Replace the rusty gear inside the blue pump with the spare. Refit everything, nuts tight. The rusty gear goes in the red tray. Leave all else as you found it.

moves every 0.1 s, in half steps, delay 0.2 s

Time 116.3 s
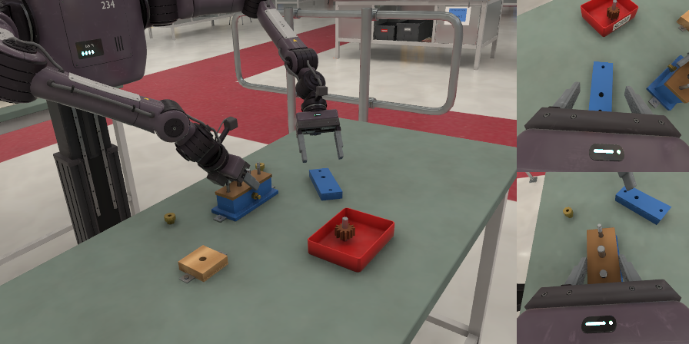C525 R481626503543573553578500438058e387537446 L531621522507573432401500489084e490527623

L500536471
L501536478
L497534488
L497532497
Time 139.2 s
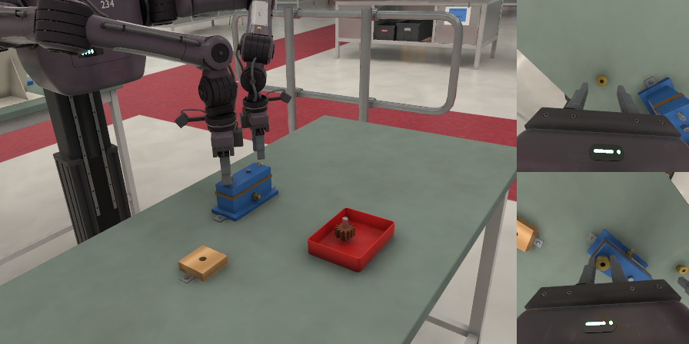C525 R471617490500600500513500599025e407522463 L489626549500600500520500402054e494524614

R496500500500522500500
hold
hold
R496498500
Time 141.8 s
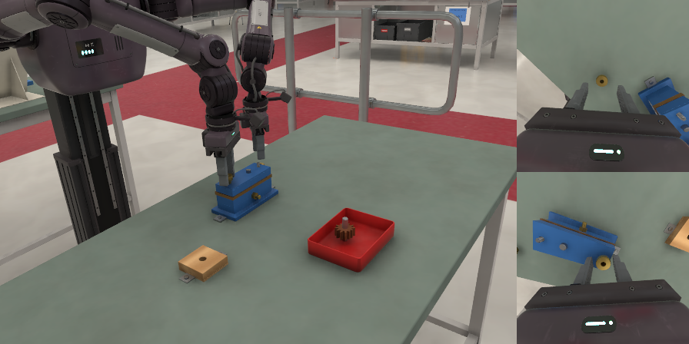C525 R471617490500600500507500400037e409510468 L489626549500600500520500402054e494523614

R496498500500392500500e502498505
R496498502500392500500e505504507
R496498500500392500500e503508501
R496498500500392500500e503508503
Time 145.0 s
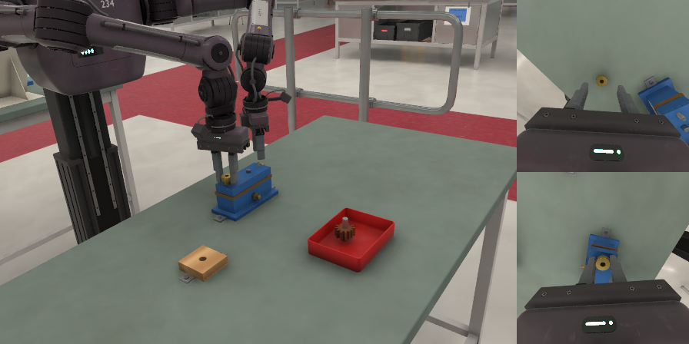C525 R471617490500600500416500554026e407521463 L489626549500600500520500402054e494523614

R498500501500608500500e504504505
R498500501500608500511e504504505
R498500501500608500500e504500505
R498500501500600500500
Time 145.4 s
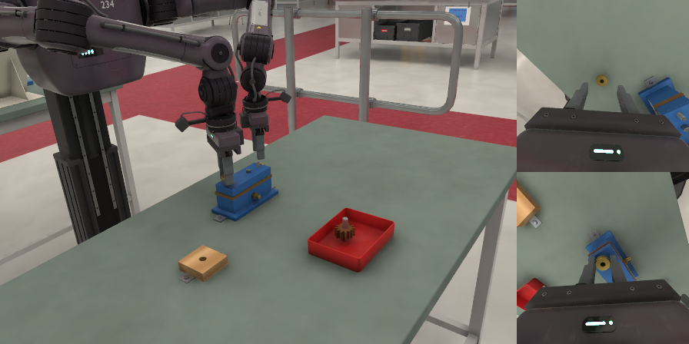C525 R471617490500600500482500598026e407522463 L489626549500600500520500402054e494523614

R497500499500562500500
R497500499500522500500
hold
hold
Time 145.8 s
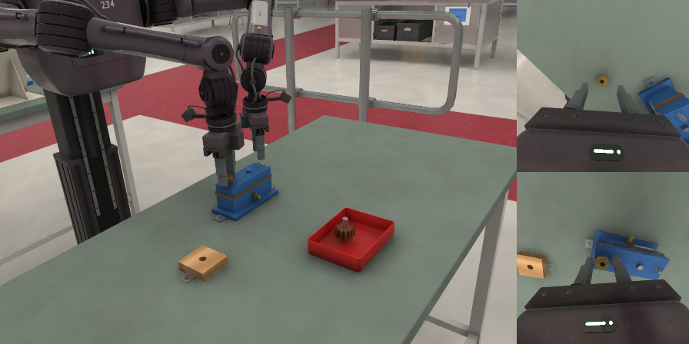C525 R471618490500600500540500592037e407523463 L489626549500600500520500402054e494523614

hold
R496498500
hold
hold
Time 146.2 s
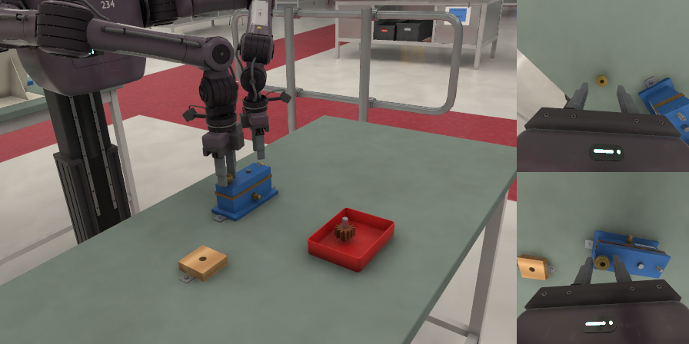C525 R471618490500600500540500592037e407523463 L489626549500600500520500402054e494523614

R496498500500456500500e506480508
R496498500500410500500
R498498501500392500500
R496498502500392500500
R496498500500392500500e508470518
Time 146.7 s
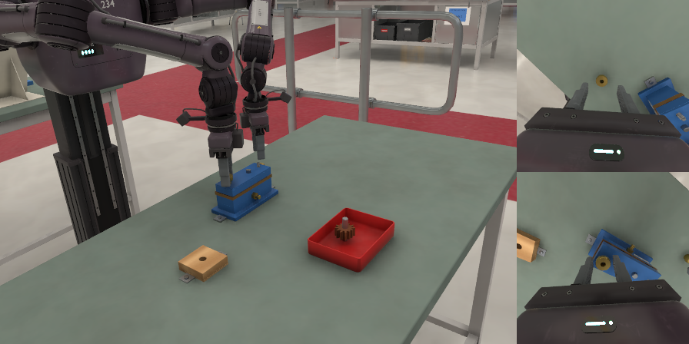C525 R471618490500600500477500597037e408518465 L489626549500600500520500402054e494523614

R497498499500392500500
R498498501502392499500
R496498502502392499500
R496498500500392500500e504492509
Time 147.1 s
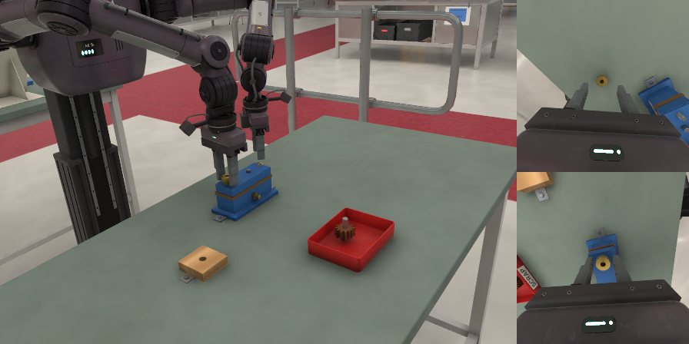C525 R471618490500600500413500549037e408512468 L489626549500600500520500402054e494523614

R497498499499392498500e503508501
R496500500500394500500e503510501
R496500500500394500500e502500504
R498498501500392500500e502500505
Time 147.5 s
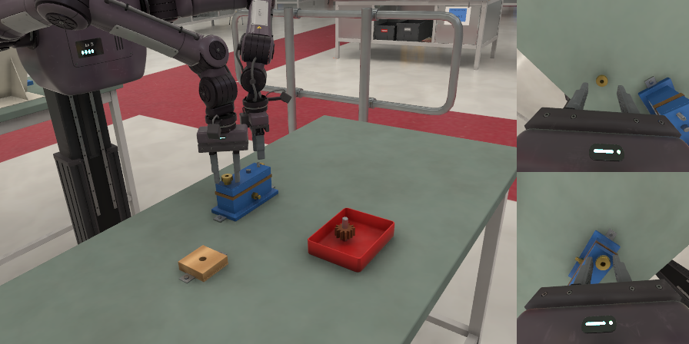C525 R471618490500600500402500480037e409511468 L489626549500600500520500402054e494523614

R498498501500392500500e504506505
R496498500500392500500e501500502
R496498500500392500500e501500502
R497498499500392500500e504506505
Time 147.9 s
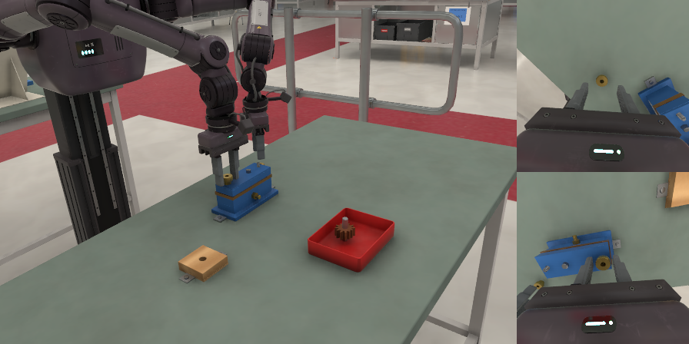C525 R471618490500600500456500410037e409510468 L489626549500600500520500402054e494523614

R497498499500392500500e503508503
R496500502502392499500e500502500
R496500502502392499500e502500504
R497498499499392498500e502496505
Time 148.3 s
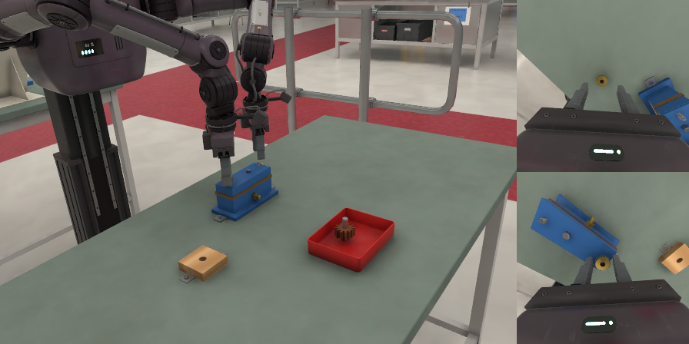C525 R471618490500600500526500403037e409510468 L489626549500600500520500402054e494523614

R496498500500392500500e505504507
R496498500500392500500e503508501
R496498502500392500500e503510501
R497498499500392500500
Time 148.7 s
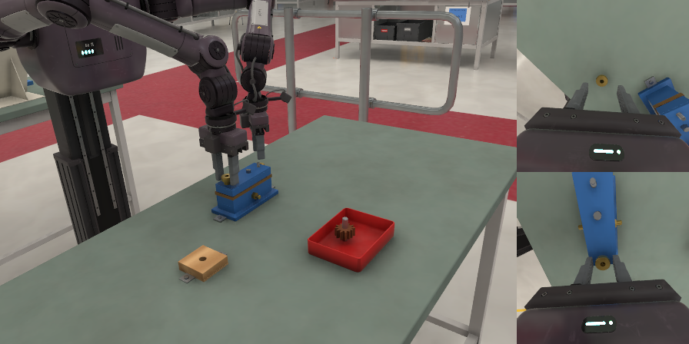C525 R471618490500600500589500453037e409510468 L489626549500600500520500402054e494523614

R497498499500390500463
R496498500500392500500
R496498502500408500500
R498498501500482500500
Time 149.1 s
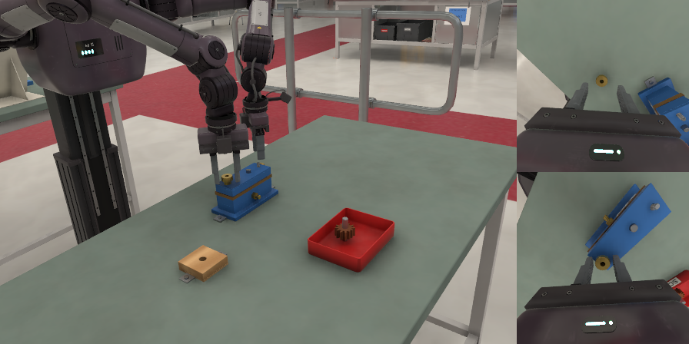C525 R471618490500600500591500541027e409506471 L489626549500600500520500402054e494523614

R497498499500564500500
R497498499500602500500
R497498499500610500500
R497498499500610500500
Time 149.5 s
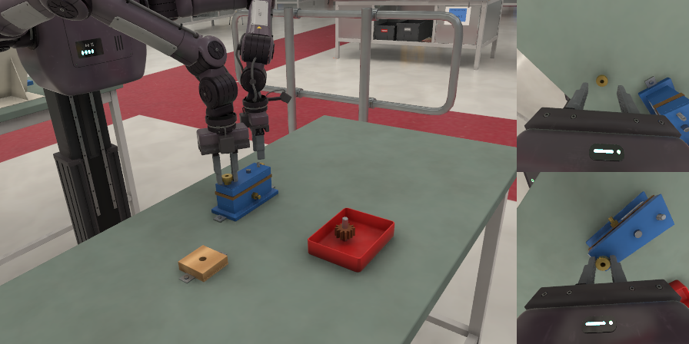C525 R471618490500600500600500509026e409508470 L489626549500600500520500402054e494523614

R497498499500608500500
R497498499499608498500
R497498499499608498500
R496498500500608500500
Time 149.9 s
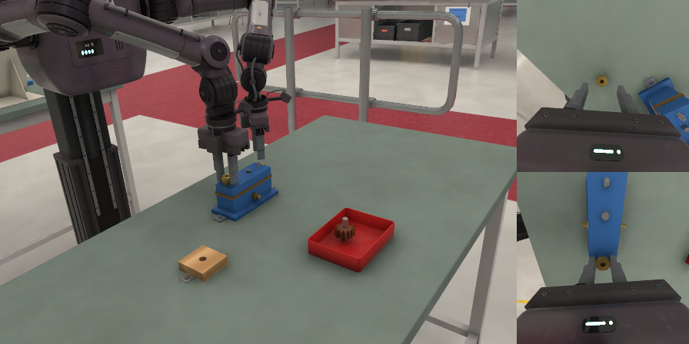C525 R471618490500600500566500425026e408515466 L489626549500600500520500402054e494523614

R496498500500608500500
R496498500500608500500e499524498
R496498500500608500500e503506501
R496498500500608500500e503502503
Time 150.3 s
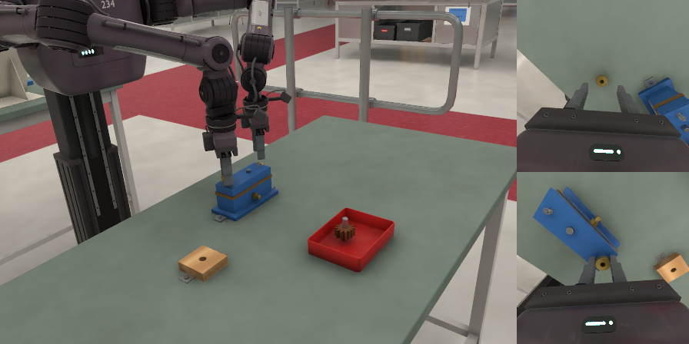C525 R471618490500600500500500400026e407522463 L489626549500600500520500402054e494523614

R496498500500608500500e503498503
R496498500500608500500e504496505
R496498500500608500500e503502503
R496498502500608500500e504504505
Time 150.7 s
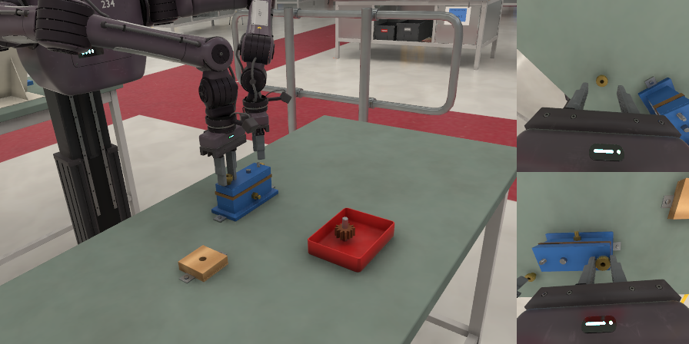C525 R471618490500600500421500439026e407521463 L489626549500600500520500402054e494523614

R496498502500608500500e503508503
R496498502500606500500e502506505
R496498502500608500500e505498507 Le503504497
R496498502500608500500e504498505
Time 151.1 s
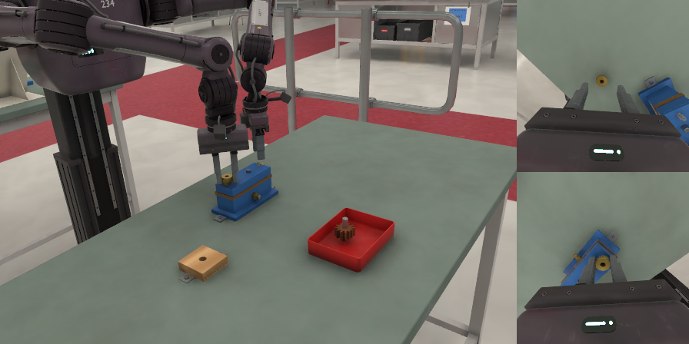C525 R471618490500600500400500506026e407522463 L489626549500600500520500402054e494524614

R496498502500608500500e504502505
R498498501500608500500e505500507
R498498501500608500500e505500507
R498498501500608500500e504504505
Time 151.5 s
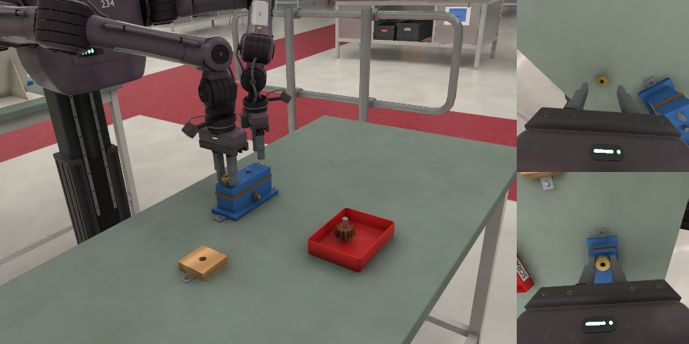C525 R471618490500600500436500577026e407521463 L489626549500600500520500402054e494523614

R497498499500608500511e503508501
R497498499500608500500e503502503
R497498499500602500500
R497498499500564500500e503506503
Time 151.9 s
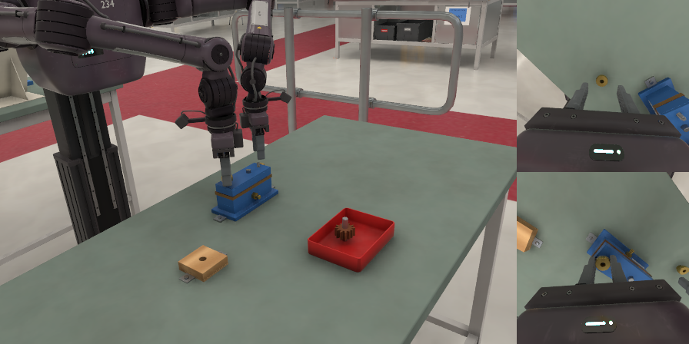C525 R471618490500600500513500599028e407522463 L489626549500600500520500402054e494524614

R496500500
hold
hold
hold
